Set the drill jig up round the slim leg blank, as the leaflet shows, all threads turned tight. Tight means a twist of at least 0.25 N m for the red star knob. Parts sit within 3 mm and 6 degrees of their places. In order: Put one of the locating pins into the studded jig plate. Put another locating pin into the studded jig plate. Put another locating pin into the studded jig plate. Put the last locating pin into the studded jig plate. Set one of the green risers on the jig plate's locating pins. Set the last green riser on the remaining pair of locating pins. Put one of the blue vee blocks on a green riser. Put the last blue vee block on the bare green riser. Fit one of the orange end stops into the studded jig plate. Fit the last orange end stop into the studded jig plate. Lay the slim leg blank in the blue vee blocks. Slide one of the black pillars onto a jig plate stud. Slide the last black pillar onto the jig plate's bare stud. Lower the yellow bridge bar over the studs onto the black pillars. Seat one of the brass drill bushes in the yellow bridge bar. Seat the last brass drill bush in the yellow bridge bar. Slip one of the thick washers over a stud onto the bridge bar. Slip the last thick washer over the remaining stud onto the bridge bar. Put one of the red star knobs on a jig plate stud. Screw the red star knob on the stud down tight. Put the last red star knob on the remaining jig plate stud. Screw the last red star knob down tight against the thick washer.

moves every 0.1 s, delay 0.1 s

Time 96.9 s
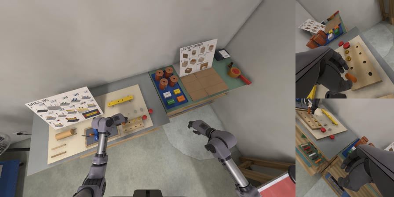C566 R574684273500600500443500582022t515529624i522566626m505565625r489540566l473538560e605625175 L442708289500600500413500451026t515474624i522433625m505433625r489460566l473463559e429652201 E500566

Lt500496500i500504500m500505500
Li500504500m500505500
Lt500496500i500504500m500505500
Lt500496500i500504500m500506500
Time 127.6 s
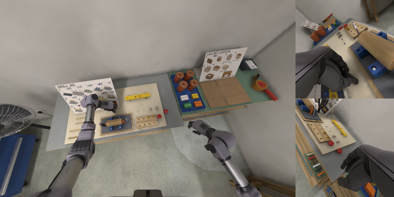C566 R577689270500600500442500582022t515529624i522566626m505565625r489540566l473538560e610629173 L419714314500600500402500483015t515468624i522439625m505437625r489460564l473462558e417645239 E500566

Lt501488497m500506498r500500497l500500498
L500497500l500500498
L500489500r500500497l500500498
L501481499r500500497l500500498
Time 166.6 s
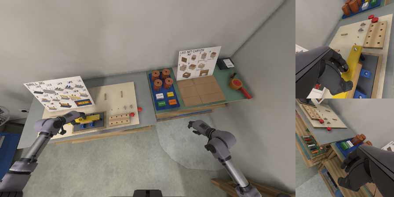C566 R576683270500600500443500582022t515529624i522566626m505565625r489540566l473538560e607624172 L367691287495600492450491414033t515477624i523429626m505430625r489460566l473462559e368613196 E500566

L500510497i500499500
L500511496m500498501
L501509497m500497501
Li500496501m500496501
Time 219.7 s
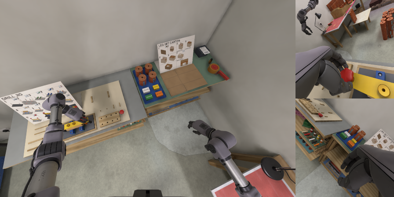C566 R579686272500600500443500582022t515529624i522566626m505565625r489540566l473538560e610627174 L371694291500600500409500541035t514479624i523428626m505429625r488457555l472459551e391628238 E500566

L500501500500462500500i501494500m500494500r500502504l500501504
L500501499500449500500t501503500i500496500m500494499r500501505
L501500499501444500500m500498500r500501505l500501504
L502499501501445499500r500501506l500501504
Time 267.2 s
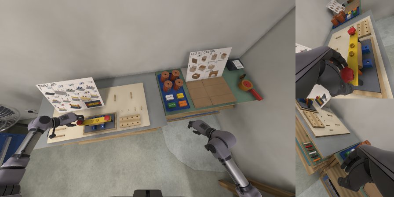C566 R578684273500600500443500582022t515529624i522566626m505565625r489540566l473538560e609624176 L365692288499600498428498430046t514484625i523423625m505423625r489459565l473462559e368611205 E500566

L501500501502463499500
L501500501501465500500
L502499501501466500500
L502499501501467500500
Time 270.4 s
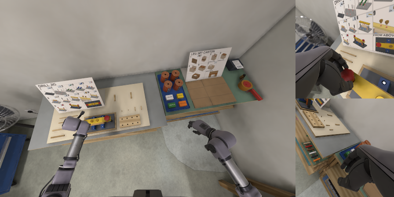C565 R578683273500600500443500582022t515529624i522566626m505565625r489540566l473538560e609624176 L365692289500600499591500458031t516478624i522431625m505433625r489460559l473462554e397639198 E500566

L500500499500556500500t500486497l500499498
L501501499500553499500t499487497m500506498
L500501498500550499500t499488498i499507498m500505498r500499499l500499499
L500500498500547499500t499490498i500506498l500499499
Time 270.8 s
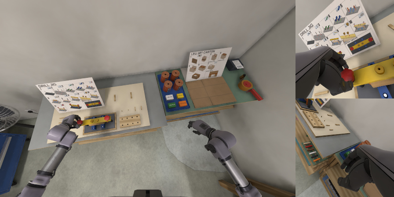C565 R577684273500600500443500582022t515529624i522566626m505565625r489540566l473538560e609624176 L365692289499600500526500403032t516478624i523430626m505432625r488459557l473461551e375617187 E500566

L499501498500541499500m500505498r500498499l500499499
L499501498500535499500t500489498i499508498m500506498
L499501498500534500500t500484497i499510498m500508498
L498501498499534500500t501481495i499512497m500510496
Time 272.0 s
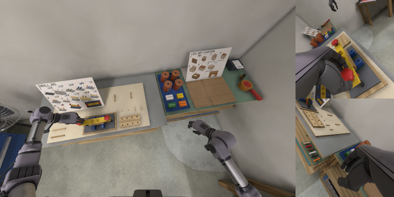C566 R578683273500600500443500582022t515529624i522566626m505565625r489540566l473538560e609624175 L365692288500600502400500505031t515477624i523430625m505432625r488457556l472460551e378621225 E500566

L499500499498544501500
L500500499498526501500t501487497i499510498m500508497
L499500499499512501500t500494499i500504499m500504499
L499500500499504500500t500499500i500499500m500499500
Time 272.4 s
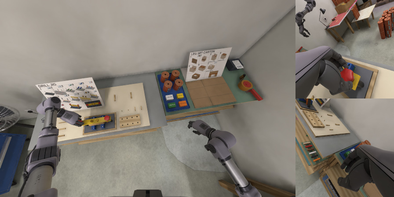C565 R578684273500600500443500582022t515529624i522566626m505565625r489540566l473538560e609624175 L365692288500600501411500546031t515478624i523430625m505432625r488457556l472460551e386624236 E500566

Lt501500500i500499500
Lt500501500i500499500m500499500
L500500499500496500500i500499500m500499500
L500500500500491500500t500502500i500498500m500498500
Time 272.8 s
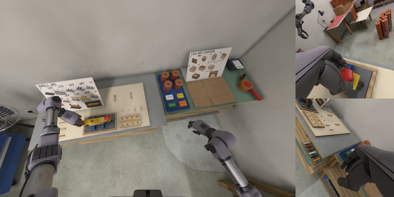C566 R578684273500600500443500582022t515529624i522566626m505565625r489540566l473538560e609624175 L365692288500600500412500547035t515479625i523428625m505430625r488457556l472460551e387624238 E500566

L500500500500477500500t500505500i501495500m500493500r500501502l500501501
L501501500500459500500m500494500r500501505l500501504
L500500499500447500500t500503500m500496500r500503506l500501505
L500499500501444500500r500502506l500500506
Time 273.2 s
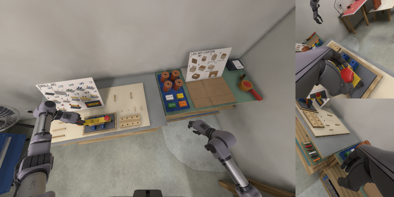C565 R578684273500600500443500582022t515529624i522566626m505565625r489540566l473538560e609624175 L365692287499600499400499507045t515483625i523423625m505424625r488458559l473461553e381623229 E500566

L501499501501444499500r500501505l500501505
L501500501501444499500r500500504
L501500501501449499500l500501502
L501499500502457500500
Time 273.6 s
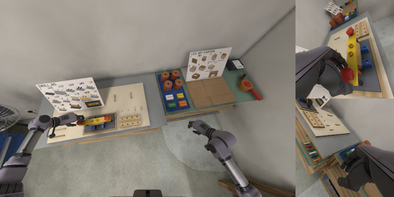C566 R578684273500600500443500582022t515529624i522566626m505565625r489540566l473538560e609624176 L365692288499600498426498433046t514484625i523423625m505423625r489460565l473462559e369612206 E500566

L501500501502462500500
L501500501501465500500
L502500501501465499500
L502499501502465500500
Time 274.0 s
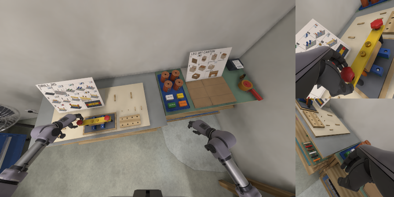C566 R578684273500600500443500582022t515529624i522566626m505565625r489540566l473538560e609624176 L365692288500600498478498403046t514484625i523423625m505423625r489460566l473462559e367606193 E500566

L501500501502463500500
L501500501501459500500
L500500501500455501500
L499500501500450501500
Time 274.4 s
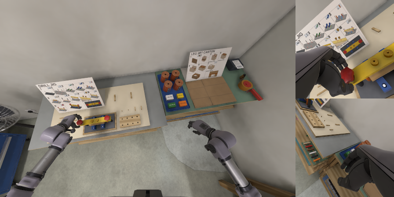C566 R578684273500600500443500582022t515529624i522566626m505565625r489540566l473538560e609624176 L365692288501600499527499404046t514484625i523423625m505423625r489460566l473462559e373615188 E500566

L499500501501446501500
L500500501501445501500
L500500501500444501500
L499500500499444501500
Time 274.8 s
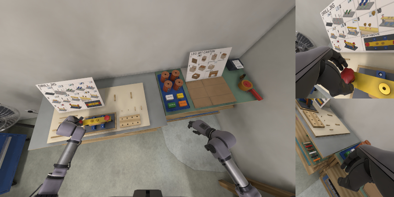C566 R578684273500600500443500582022t515529624i522566626m505565625r489540566l473538560e609624175 L365692288501600501591499459046t514484625i523423625m505423625r489460566l473462559e395637195 E500566

L499499500499444501500
L500500500499445501500
L501500500499448500500t501498500i500502500m500502500
L501499500499462500500t501499500i500505500m500505500
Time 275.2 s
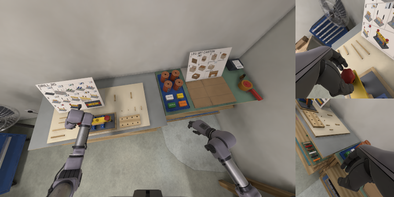C566 R578684273500600500443500582022t515529624i522566626m505565625r489540566l473538560e609624175 L364692288500600501596499527046t514484625i523423625m505423625r489460566l473462559e405644211 E500566

L500499500499479501500m500505500
L500500499499491500500i500505500m500505500
L500500500499497500500t500496500i500502500m500501500
Lt501485497i500506498m500505498r500500498l500500499
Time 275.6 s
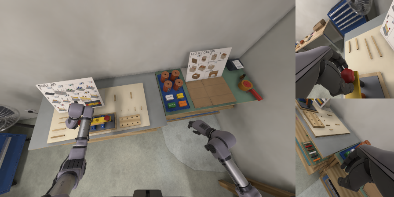C566 R578684273500600500443500582022t515529624i522566626m505565625r489540566l473538560e609624175 L364692288500600500585500553039t515483625i523429625m505429625r489460566l473462559e408644222 E500566

L500500500t500497500i500503500m500502500r500500501l500500501
Lt500496500i500502500m500502500r500500501l500500501
Lt501484496i499509498m500506498r500500499l500500499
Lt502470491i499514496m500512495r500500497l500500497
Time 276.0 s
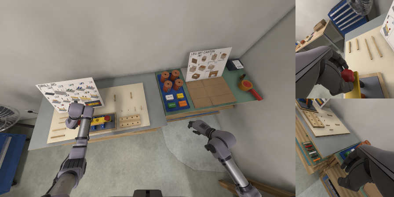C566 R578684273500600500443500582022t515529624i522566626m505565625r489540566l473538560e609624175 L364692288500600500585500553034t515480625i523430625m505431625r489460566l473462560e408643222 E500566

L500500498t503469490i499515496m500512495
L499500498i499515496m500513496r500500497l500500497
Lt502473492m500512496r500500497
Lt502475493i499513497m500510497l500500498
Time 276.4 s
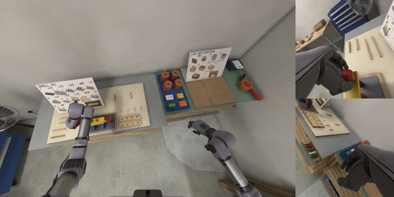C565 R578683273500600500443500582022t515529624i522566626m505565625r489540566l473538560e609624175 L364692288500600500585500553030t515478624i522431625m505433624r489460562l473462556e408644222 E500566

Lt501479494i499511497m500508497r500500497l500500498
L500500498500502500500t501484496i499508498m500505498l500499498
L500500498500507500500t501487497i500506499m500504499r500499497l500499498
L500500498500520500500t500489498i500505499m500503499l500499498
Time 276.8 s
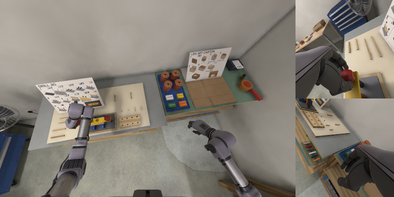C565 R578684273500600500443500582022t515529624i522566626m505565625r489540566l473538560e609624175 L364692288500600501586500551031t516478624i522431625m505433624r489460559l473462554e408644222 E500566

L500501499499537500500t500488498r500499498l500499498
L500501499499550500500t499487497i500506498r500499498
L500500499500556500500t499485497i499507499m500504499r500499499l500499499
L500500498500556500500t499483496i499508498m500505498r500498499l500499499
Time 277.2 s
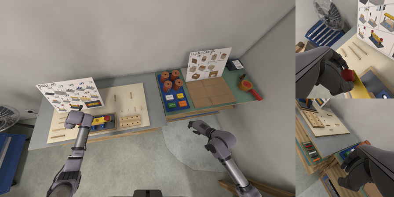C565 R578683273500600500443500582022t515529624i522566626m505565625r489540566l473538560e609624175 L364692289500600500600500497032t516479624i522431625m505433624r488458556l472461552e404643209 E500566

L500500498500556500500t500480495i499510498m500507498
L500501498500556500500
L500501497500557500500
L500500497500554499500t499482496m500506498
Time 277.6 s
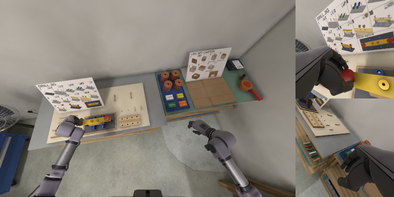C565 R578683273500600500443500582022t515529624i522566626m505565625r489540566l473538560e609624176 L365692289499600500568500427031t516478624i522431625m505433625r488457556l472460551e388632191 E500566

L500500497500552499500
L499501497500547499500t498484496
L499501497500541500500t498485497i499510498
L498501497500536500500t498486497m500506498
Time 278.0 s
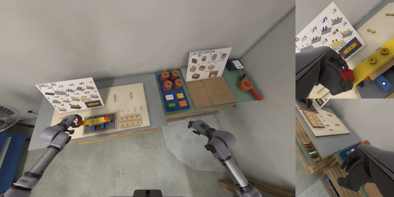C565 R578684273500600500443500582022t515529624i522566626m505565625r489540566l473538560e609624175 L365692288500600500503500400031t516477624i523430626m505432625r488457556l472460551e372613188 E500566

L498501497499534500500t499487497i499509498
L497501497499534500500t499488497
L497501498499536500500
L498500498499537500500t499488497m500507498
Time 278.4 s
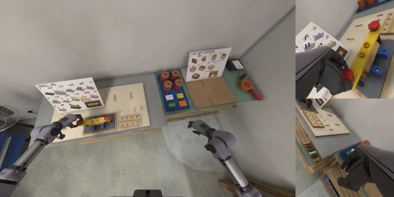C565 R578684273500600500443500582022t515529624i522566626m505565625r489540566l473538560e609624175 L365692288500600500449500414031t516477624i523429626m505431625r488457556l472460551e365605198 E500566

L498501498500542500500t499486497i499512497m500508498
L498501498500550500500t499484496m500509497
L498500498499555500500
L498501498499556500500
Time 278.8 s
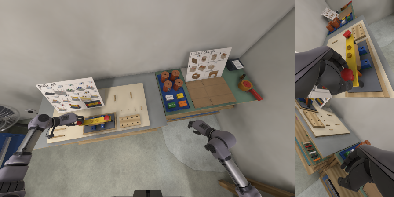C566 R578684273500600500443500582022t515529624i522566626m505565625r489540566l473538560e609624175 L365692288500600501410500456031t515476624i523430625m505431625r488457556l472460551e369613208 E500566

L498501499499556501500
L498500499499555501500
L499500499498544501500
L500500499498527501500t502486497i499510498m500509498
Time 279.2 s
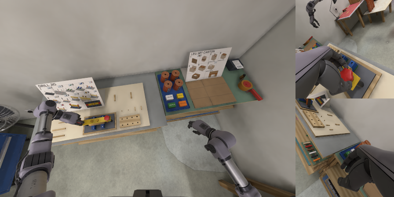C565 R578684273500600500443500582022t515529624i522566626m505565625r489540566l473538560e609624175 L365692287501600501405500532031t514477624i523430625m505431625r488457556l472460551e382623230 E500566

L499500499499512501500t501493499i500504499m500504499
Lt500499500i500499500m500499500
Lt500499500
Lt500500499i500499500m500499500
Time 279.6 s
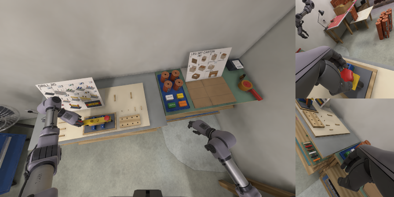C565 R578683273500600500443500582022t515529624i522566626m505565625r489540566l473538560e609624175 L365692287500600500412500547033t514478624i523430625m505430625r488457556l472460551e386624237 E500566

L500500500500497500500i500499500m500499500
L501500500500492500500t500501500i500498500m500498500
L500500500500477500500t501505500i501494500m500494500r500501502l500501501
L500501500500459500500t501506501r500501505l500501504
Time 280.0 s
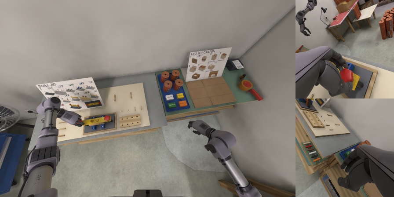C566 R578683273500600500443500582022t515529624i522566626m505565625r489540566l473538560e609624175 L365692287500600500408500539036t513480624i523428625m505428625r488457556l472460551e385624236 E500566

L500500500501448500500t501504500r500501505l501503505
L500499500501444500500t501501500i500499500r500501505l501502506
L501499501501445499500r500501505l500501505
L501500501501444499500r500501504
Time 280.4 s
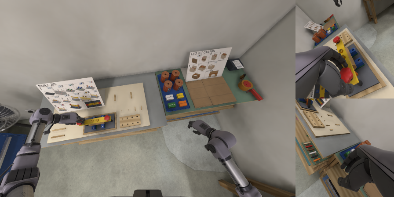C566 R578683273500600500443500582022t515529624i522566626m505565625r489540566l473538560e609624176 L365692287498600499406498466045t515484624i523423625m505423625r488458562l473463557e374618217 E500566

L501500500502450499500r500501503
L501499500502458499500r500501502l500500501
L501499501501462500500
L501500502501464500500
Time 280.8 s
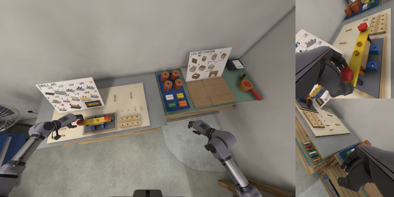C566 R578684273500600500443500582022t515529624i522566626m505565625r489540566l473538560e609624176 L365692287499600498454498411045t515484624i523423625m505423625r489460566l473462559e365605198 E500566

L501500502502465500500
L501500501502466500500
L501500501501465500500
L501500501501460500500
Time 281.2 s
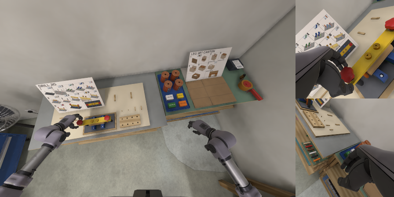C566 R578684273500600500443500582022t515529624i522566626m505565625r489540566l473538560e609624176 L365692288500600499496499400045t515484624i523423625m505423625r489460566l473462560e368608191 E500566

L500500501501455501500
L500500501501450501500
L499499502501446501500
L499499501500445501500
